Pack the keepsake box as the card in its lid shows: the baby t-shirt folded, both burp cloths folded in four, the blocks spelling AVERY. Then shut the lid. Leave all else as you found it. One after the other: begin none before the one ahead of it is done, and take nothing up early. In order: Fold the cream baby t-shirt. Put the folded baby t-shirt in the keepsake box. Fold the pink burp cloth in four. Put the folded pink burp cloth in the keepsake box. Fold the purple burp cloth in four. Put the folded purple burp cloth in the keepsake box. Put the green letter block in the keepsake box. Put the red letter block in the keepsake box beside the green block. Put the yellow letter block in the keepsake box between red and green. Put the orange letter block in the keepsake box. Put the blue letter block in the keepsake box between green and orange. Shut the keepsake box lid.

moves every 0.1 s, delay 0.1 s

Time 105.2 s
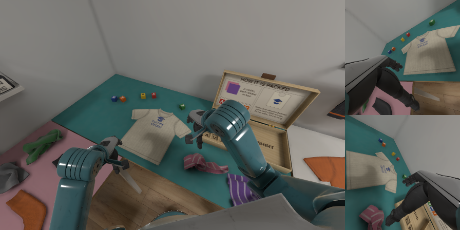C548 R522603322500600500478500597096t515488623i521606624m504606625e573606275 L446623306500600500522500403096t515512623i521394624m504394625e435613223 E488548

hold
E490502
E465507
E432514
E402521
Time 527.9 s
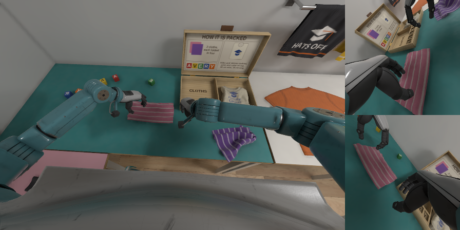C560 R516632328500600500471500596037t515521625i521573625m504573625e595576286 L457637341500600499426499433050t515486624i521421625m504421625e396587268 E503560

L508507499501514499500
L508506499500515499500
L508506500500515500500
L508507500500514500500
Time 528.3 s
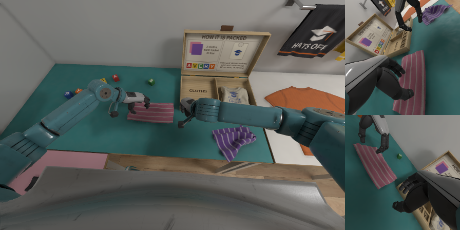C560 R516632328500600500471500596037t515521625i521573625m504573625e595576286 L460639340500600500414500448050t515486624i521421625m504421625e398587271 E503560

L509508499500514499500
L508507499500514499500
L508508499500514500500
L509509499500514500500
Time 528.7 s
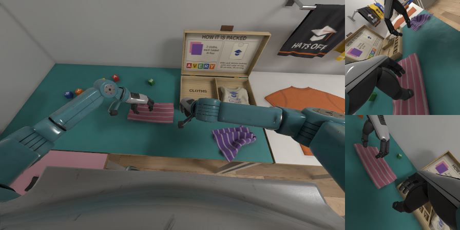C560 R516632328500600500471500596037t515521625i521573625m504573625e595576286 L464643340501600500405501468050t515486624i521421625m504421625e401587276 E503560

L509510499500514499500
L509510499500514499500
L508510500501514500500
L507511500501513500500
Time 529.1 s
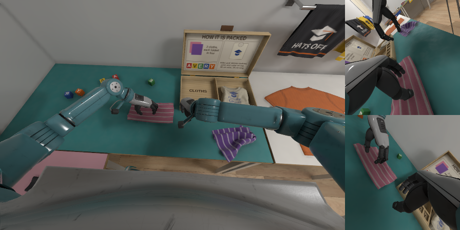C560 R516632328500600500471500596037t515521625i521573625m504573625e595576286 L467647340502600500401502489050t515486624i521421625m504421625e407588280 E503560

L505512499500510500500
L504512499500506500500
L502507500500503500500
L500503500
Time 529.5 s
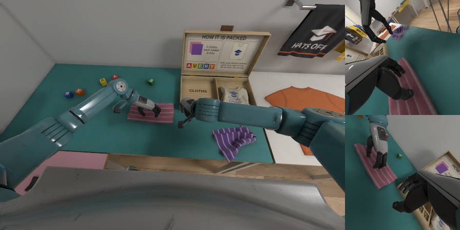C560 R516632328500600500471500596037t515521625i521573625m504573625e595576286 L470652340502600500400502504050t515486624i521421625m504421625e412588283 E503560

hold
hold
hold
L500502500
L500505500
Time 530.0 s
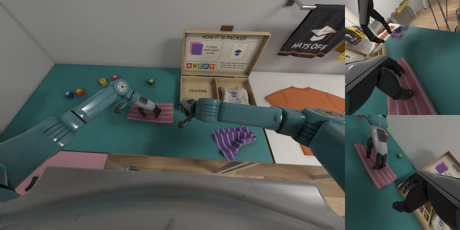C560 R516632328500600500471500596037t515521625i521573625m504573625e595576286 L470653340502600500400502505050t515486624i521421625m504421625e413589283 E503560

L500506500
L500506500
L500505500
L500505500
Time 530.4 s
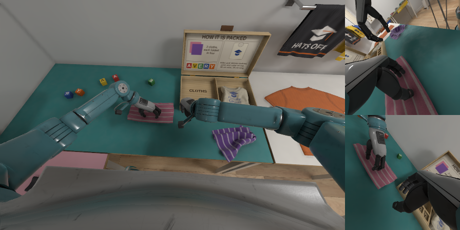C560 R516632328500600500471500596037t515521625i521573625m504573625e595576286 L470655340502600500400502505050t515486624i521421625m504421625e414589283 E503560

L500506500
L500500500
hold
hold
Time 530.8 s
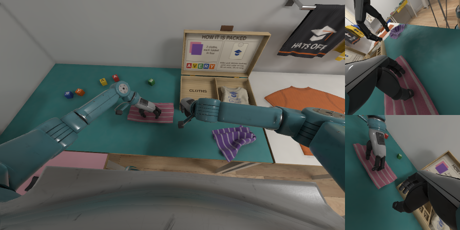C560 R516632328500600500471500596037t515521625i521573625m504573625e595576287 L470655340502600500400502505050t515486624i521421625m504421625e414589283 E503560

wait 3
Lt499500500
L500501500
L500503500
hold
hold
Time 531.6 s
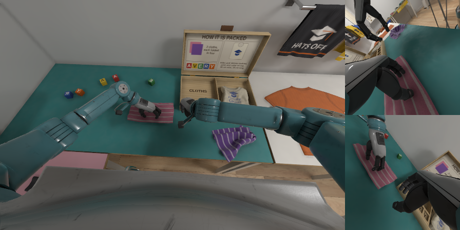C560 R516632328500600500471500596037t515521625i521573625m504573625e595576287 L470656340502600500400502505051t515486624i521421625m504421625e414589284 E503560

Lt499499500
L500503500t500497500i500502500m500502500
Lt500494500i500503500
Lt501487499i500508499m500504499
Lt501480497i500512499m500506499
Lt501481497i500511499m500507499
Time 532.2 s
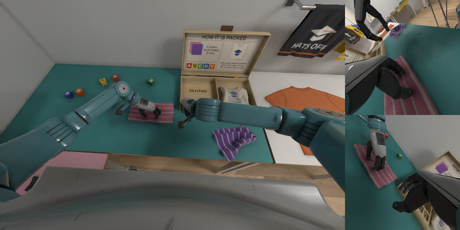C560 R516632328500600500471500596037t515521625i521573625m504573625e595576287 L470656340502600501400502504041t515480624i521426625m504424625e414589284 E503560

Li500509499m500507499
L499503500t500496500i500504500m500505500
Lt500502501m500504500
Lt499504502i500500501
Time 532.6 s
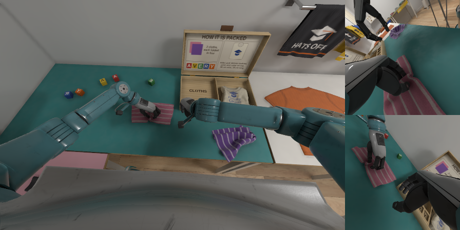C560 R516632328500600500471500596037t515521625i521573625m504573625e595576287 L470656340503600500400503505017t516465622i521435624m504431624e415590284 E503560

L499503500m500502501
L499504500t499504502
hold
Lm500501500
L498504500t499506501i500498500m500500501
Lt499509501i500495500m500497500
Lt499511501i500493500m500495500
Lt499511501i500493501m500494500
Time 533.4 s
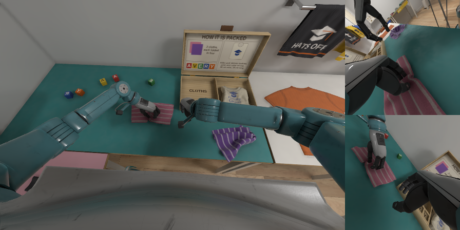C560 R516632328500600500471500596037t515521625i521573625m504573625e595576287 L470656340503600500400503505019t516468623i521435625m504433625e415589284 E503560

Lt499511501i500494501m500495500
L498504499t500510502
Lt500510502
L498504499t500504501i500501500m500501500
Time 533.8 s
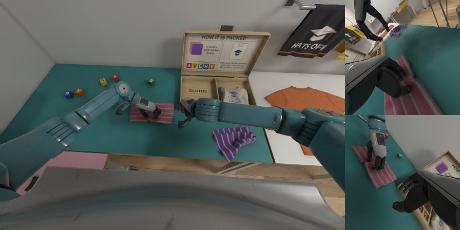C560 R516632328500600500471500596037t515521625i521573625m504573625e595576287 L470656340502600501400502505033t515476624i521428625m504427625e415589284 E503560

Lt501498500m500501500
Lt501490499i500507499m500503500
Lt502483497i500511498m500504499
L499503499t502482496i500511498m500505499
